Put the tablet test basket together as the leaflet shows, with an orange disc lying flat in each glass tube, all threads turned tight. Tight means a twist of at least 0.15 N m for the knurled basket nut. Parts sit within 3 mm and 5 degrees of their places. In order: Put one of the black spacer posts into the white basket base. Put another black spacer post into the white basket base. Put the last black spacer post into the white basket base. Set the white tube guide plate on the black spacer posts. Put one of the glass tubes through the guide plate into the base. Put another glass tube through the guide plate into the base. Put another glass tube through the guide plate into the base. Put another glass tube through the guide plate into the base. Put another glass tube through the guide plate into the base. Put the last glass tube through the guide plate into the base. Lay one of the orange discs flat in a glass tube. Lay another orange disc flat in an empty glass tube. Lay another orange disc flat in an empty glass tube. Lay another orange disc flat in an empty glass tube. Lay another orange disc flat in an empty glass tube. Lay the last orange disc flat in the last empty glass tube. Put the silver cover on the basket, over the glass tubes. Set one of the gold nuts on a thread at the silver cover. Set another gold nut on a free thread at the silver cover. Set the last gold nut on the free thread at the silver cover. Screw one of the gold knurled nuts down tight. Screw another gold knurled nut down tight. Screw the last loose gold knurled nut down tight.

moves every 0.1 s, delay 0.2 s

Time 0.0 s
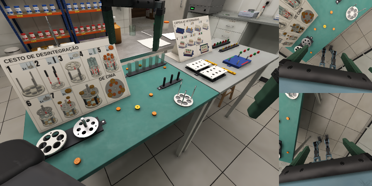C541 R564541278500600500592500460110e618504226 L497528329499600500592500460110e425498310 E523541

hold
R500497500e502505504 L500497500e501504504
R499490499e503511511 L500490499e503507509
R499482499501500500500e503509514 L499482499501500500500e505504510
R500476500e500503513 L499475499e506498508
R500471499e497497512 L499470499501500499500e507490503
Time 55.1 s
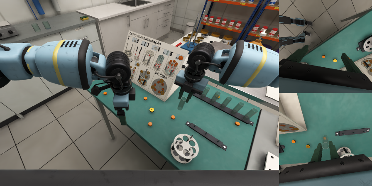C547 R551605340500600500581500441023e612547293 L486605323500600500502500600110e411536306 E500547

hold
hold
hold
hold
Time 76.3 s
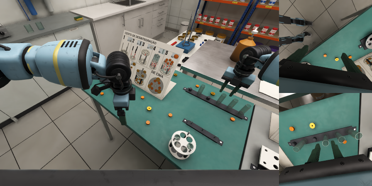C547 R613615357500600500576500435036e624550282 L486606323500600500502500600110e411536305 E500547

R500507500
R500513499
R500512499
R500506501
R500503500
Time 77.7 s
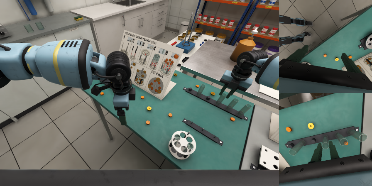C547 R613619357500600500576500435023e624552282 L486606323500600500502500600110e411536305 E500547

R500484501
R500479501
R494475496500498500500
R485475487499494500500e508486492
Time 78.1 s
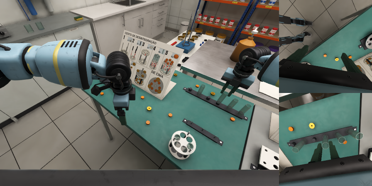C547 R613614357500600500576500435023e624551282 L486606323500600500502500600110e411536305 E500547

R475477478499490500500
R465480471500486500500
R461483467500484500500
R459485465499484501500
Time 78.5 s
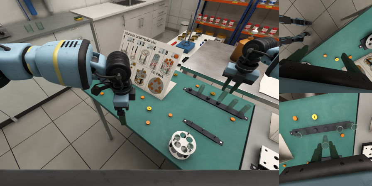C547 R605604350500600500583500444023e627545278 L486606323500600500502500600110e411536305 E500547

R459486466499484501500
R458487466499483501500
R459488465499483500500
R459489465499483500500e499493502
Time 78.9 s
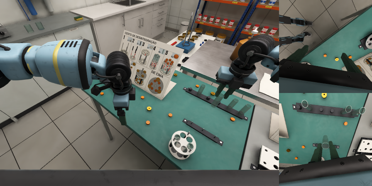C547 R587597335500600501594500466023e631543273 L486606323500600500502500600110e411536305 E500547

R458490465499483501500e495493506
R457492465499483501500e492495510
R457494465500483501500e489495513
R457498464499483500500
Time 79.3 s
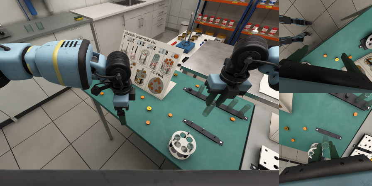C547 R569593320500600500600500492023e631541274 L486605323500600500502500600110e411536305 E500547

R457498464499483500500
R457499465499483501500
R462500468499484501500
R469502473500487500500
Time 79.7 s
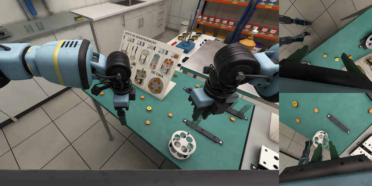C547 R550591305501600500598499518023e625539281 L486606323500600500502500600110e411536305 E500547

R479504482500492501500e483498514
R490507492500496501500
R498507499
R500505500
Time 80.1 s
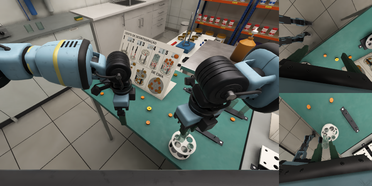C547 R538592294500600500594500534023e615538290 L486606323500600500502500600110e411536305 E500547

R500503500
hold
hold
hold
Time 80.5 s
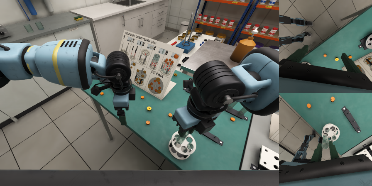C547 R538595294500600500594500534023e615539290 L486605323500600500502500600110e411536305 E500547

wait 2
R501506500
R501512500
R501515500
R500514500
R500511500
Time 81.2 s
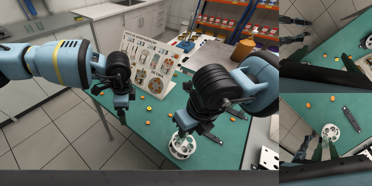C547 R538597294500600500594500534023e615541290 L486605323500600500502500600110e411536305 E500547

R500508500
R500507500
R500506501
R500504501
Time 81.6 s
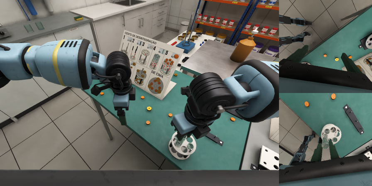C547 R538602294500600500594500534023e615544290 L486605323500600500502500600110e411536305 E500547

R500503500
hold
hold
hold
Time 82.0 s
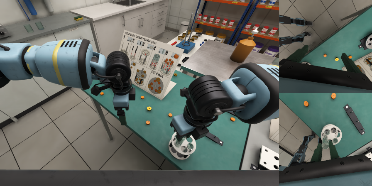C547 R538604295500600500594500534023e615545290 L486605323500600500502500600110e411536305 E500547

R500508500
R499518499500500499500
R499522499
R500521500
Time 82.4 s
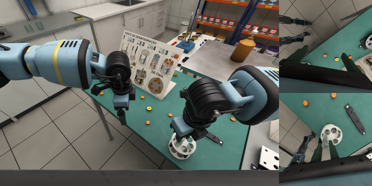C547 R538607294500600500594500534023e615546290 L486605323500600500502500600110e411536305 E500547

R501517501
R502513501e501503499
R502508502
R502504502
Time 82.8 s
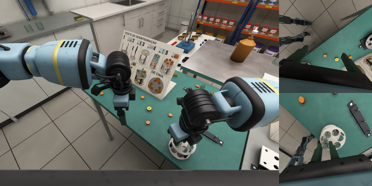C547 R538615295501600500594499534023e614551291 L486605323500600500502500600110e411536305 E500547

R501503501
R500503500
R499504499
R499505499
